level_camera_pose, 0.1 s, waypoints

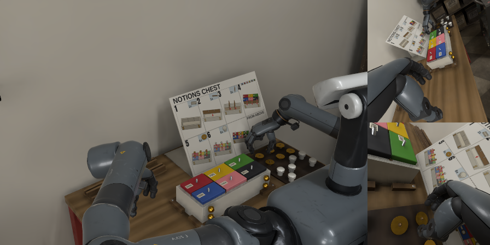R 289 890 1331, -1 100 1, -100 -1 9, 43, tips 17 17 124, 26 77 125, 6 77 124, -13 40 67. L -112 727 845, 0 100 1, -43 0 -90, 66, tips 17 -6 124, 27 -88 125, 6 -88 125, -13 -40 67. Base. Camera 936, 0 50 87, 100 0 0
R572722583499600501400499509043t500500500i500500500m500500500r500500500 L472682461500600501457500410066t500500500i500500500m500500500r500500500 B500500500

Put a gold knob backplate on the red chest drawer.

R572726583499600501400499509043t500499500m500499500r500500499 Li501499500 B500500501
